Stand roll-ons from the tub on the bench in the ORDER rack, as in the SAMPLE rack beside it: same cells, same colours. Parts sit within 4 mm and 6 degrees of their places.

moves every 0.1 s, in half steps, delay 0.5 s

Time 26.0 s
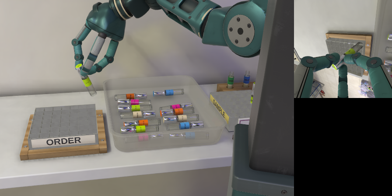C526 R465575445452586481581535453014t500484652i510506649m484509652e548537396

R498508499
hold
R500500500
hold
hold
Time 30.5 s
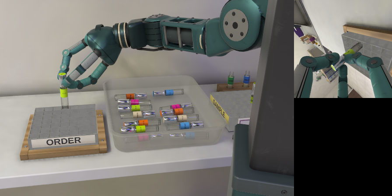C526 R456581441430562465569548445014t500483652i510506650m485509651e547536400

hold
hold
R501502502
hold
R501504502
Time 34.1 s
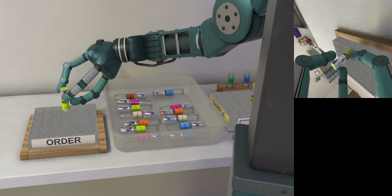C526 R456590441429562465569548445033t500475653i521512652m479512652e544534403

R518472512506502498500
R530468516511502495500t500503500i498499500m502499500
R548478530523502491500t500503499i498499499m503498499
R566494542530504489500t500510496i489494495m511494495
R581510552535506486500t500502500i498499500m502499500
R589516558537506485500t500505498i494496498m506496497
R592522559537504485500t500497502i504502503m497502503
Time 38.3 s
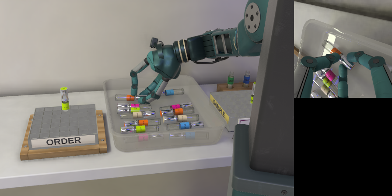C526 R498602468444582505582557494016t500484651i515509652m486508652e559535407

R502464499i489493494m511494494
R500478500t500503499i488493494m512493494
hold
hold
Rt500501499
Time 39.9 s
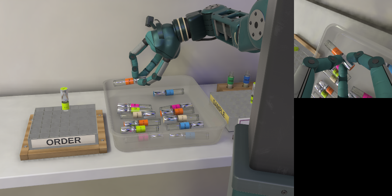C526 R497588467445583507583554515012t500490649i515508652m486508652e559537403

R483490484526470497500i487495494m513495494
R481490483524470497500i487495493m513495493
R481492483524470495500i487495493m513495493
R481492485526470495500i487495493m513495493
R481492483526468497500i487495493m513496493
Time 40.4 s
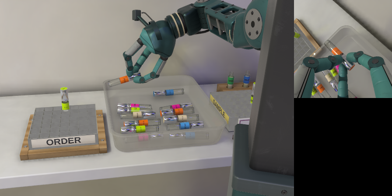C526 R493585464446583511577545545011t500490649i514508652m486508652e558537403

R481492483526468497500i487495493m513496493
R481492483526470497500i487496493m513496493
R481494483526470495500t500500501i487496494m513496494
R480494481526470495500i487496494m513496494
R478492481526470497500i487496494m513496494
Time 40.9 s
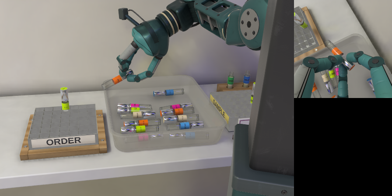C526 R489583460445582516563528572011t500490649i514508652m486508652e556537402

R480494481526470497500i486496493m514496493
R480494481526470495500t500500499i486496493m514496493
R481496483526470495500i486496493m514496493
R479494483526470497500i486496494m514496494
R479494483526470497500i487496494m514496494
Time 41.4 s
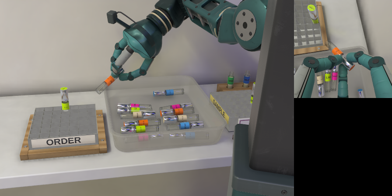C526 R483581455443580520538505592012t500490650i515508652m486508652e553537401

R481496483526470495500t500500501i487496494m514496494
R481496483526470495500i486496493m514496493
R481496483526470495500i486496493m514496493
R481496483526470497500i486496493m514496493
R481496483526470497500i486496494m514496493
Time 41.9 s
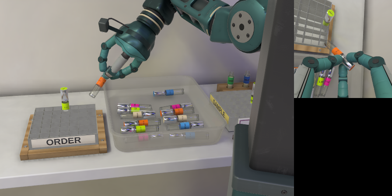C526 R478580451440577522513481597012t500490649i515508652m486508652e550537399

R481496485526470495500i486496494m514496493
R481498485526470495500i486496494m514496493
R482498487526470495500i486496493m514497493
R484498486526470497500t500499500i486496493m514497493
R484496488526470497500i486496493m514497493
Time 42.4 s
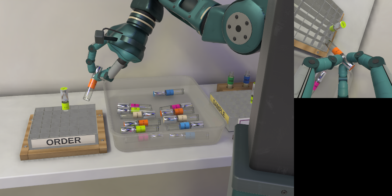C526 R473579447437574524489461592012t500490650i515508652m486508652e548537398

R484498486526470495500i486496493m514497493
R484500488526470495500i486496493m514497493
R485500490526470497500i486496493m514497493
R487502491526470497500i486497493m514497493
R488502493526470495500i486497493m514497493
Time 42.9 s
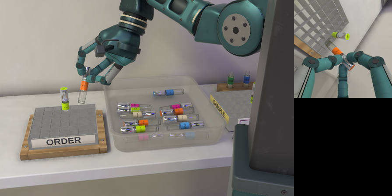C526 R468578443434571523464443574012t500490650i515508652m486508652e545537396

R490502495524472495500i486497493m514497493
R491502498522476496500i486497493m514497493
R494504500518480497500i486497493m514497493
R496504499514484498500i486497493m514497493
Ri486497493m514497493
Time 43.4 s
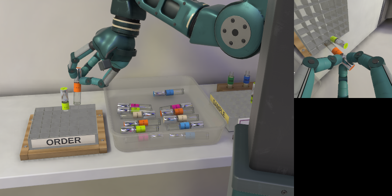C526 R464578440430568520444430544012t500489650i514508652m486508652e544537393

Ri486497494m514497494
R500500500i486497494m514497493
R500500500500500500500i486497494m514497493
Rt500499501i487497494m514497494
R497502503t500498501i488498494m513498494
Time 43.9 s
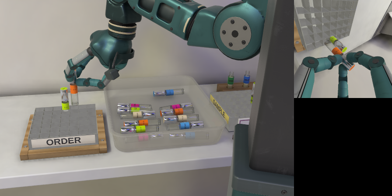C526 R462579439428567518436426521012t500489650i515508651m486508652e543537392

R495504504i488498495m512498495
R495506504t500498501i489498495m511498495
R498506501i489498496m511498496
Ri490498496m510498496
Ri490498496m510498495
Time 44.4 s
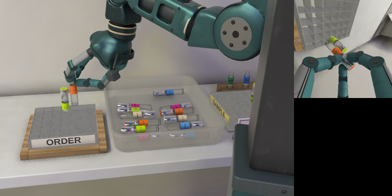C526 R462579439428567518436426520012t500489650i515508651m486508652e543537392

Ri490498496m510498495
Ri490498496m510498496
Ri490498496m509498496
R499500502i490498496m509498496
Ri490498496m509498496
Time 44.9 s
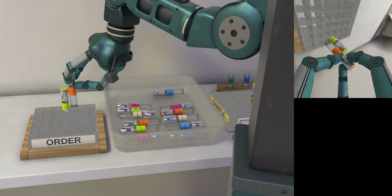C526 R461580440428567518436426520014t500487651i515509652m486508652e543537393

Ri490498496m509498496
R500502500i490498496m509498496
Ri491498496m509498496
R500504500i491498496m509498496
R500504500i491498496m509498496
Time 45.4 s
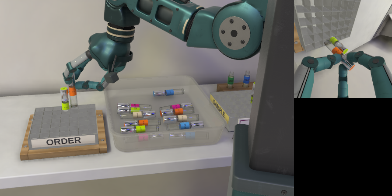C526 R461580440428567518436426520014t500487651i515509652m486508652e543537393

R500504500i491498496m509498496
Ri491498496m509498496
Ri491498497m509498497
Ri491498497m509498497
Rt500502499
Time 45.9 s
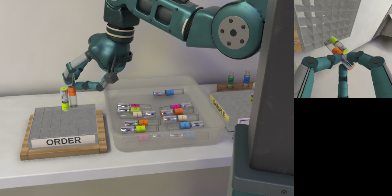C526 R461581440428567518436426520014t500487651i515509652m486508652e542536393

R502502499i493496497m507496497
R500510500t500501499i494497497m506497497
R500522500t500499500m505497497
R500528500i495497498
R500532500m504498498
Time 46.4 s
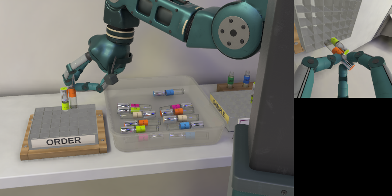C526 R461581440428567518436426520014t500487651i515509652m486508652e542536393

R500528500t500499501i496498498
R500524500
R500514500t500496501i498499499m501499499
Rt500492501i503502500m496502500
Rt500490501i506503500m493504500
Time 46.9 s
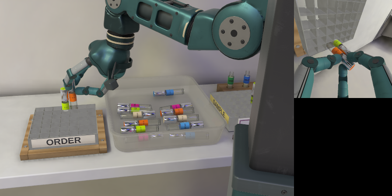C526 R461586440428567518436426520014t500487650i515509652m486508652e543537393

Rt500492501i506503500
hold
hold
hold
hold
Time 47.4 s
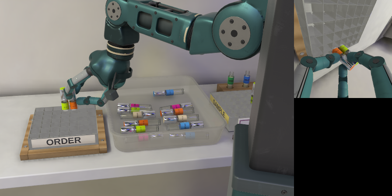C526 R460590440428567518436426520022t500481652i517510652m484509652e543537393

hold
hold
hold
hold
hold
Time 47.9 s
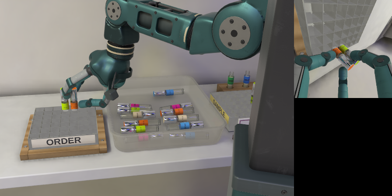C526 R460590440428567518436426520033t500475653i522513652m479512652e543537393

hold
hold
R506492498
R510482497
R513474496501504502500
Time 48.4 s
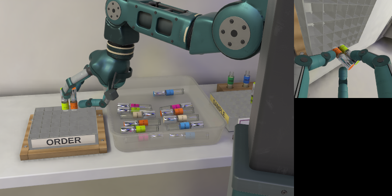C526 R460590440428567518436426520033t500475653i522513652m479512652e543537393

R516470498499512502500
R516478499496522507500
R514488504493532510500
R517500508491538511500
R517500510493538512500t500503500i498499500m502499500
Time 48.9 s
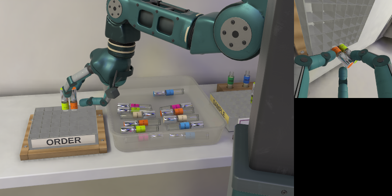C526 R461588440428567518436426520033t500475653i522513652m479512652e543537392

R520500511493538512500t500503499i498499499m502499499
R520500511493538512500t500509496i489494495m511494495
R523502514493538512500t500502500i497498500m502499500
R525502514493536512500t500505498i493496497m507496497
R527502515493536510500t500497502i503502503m497502503
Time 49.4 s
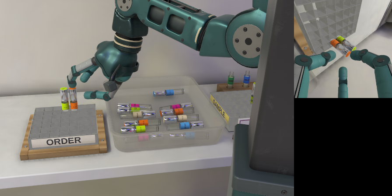C526 R466584441430563532449423538033t500475653i522513652m479512652e549539387

R527504515493538510500t500502499i497498499m503498499
R528504517493538512500t500508497i490494495m510494495
R528504517493538512500t500498501i503501501m497502501
R528504517493538510500
R528504517493538510500
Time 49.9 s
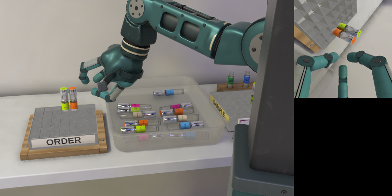C526 R472584445437559551473422556017t500482650i514508650m486508650e555541383

R528504519493538512500t500498501m497502502
R530506518493538512500
R531506520493538512500
R531506520493536510500
R531506520493536510500
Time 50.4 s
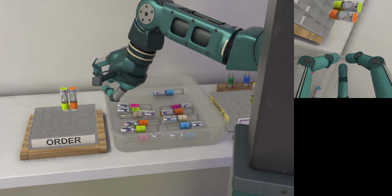C526 R479585450452557566501425566021t500480652i516509651m484509651e558542381

R530506518493538510500
R530506518493538512500
R528506519493538512500
R529506521493538510500
R529506521495538510500
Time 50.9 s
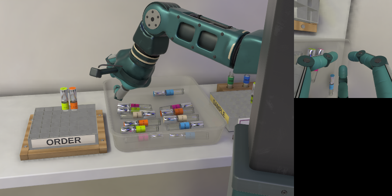C526 R487586455470558575531431566025t500479652i518510652m482510653e560542379

R529506521495538512500
R528506519493538512500
R528506519493536510500
R528506519493536510500
R527506521493538512500
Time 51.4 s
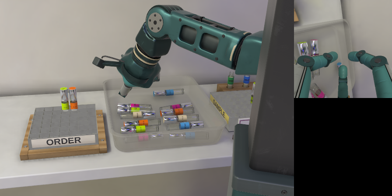C526 R496588460490561578558439555025t500479652i518510652m482510653e560542380

R526506520493538512500
R526506518493538510500
R524506518493538510500
R522506519493538512500
R523506516493538512500
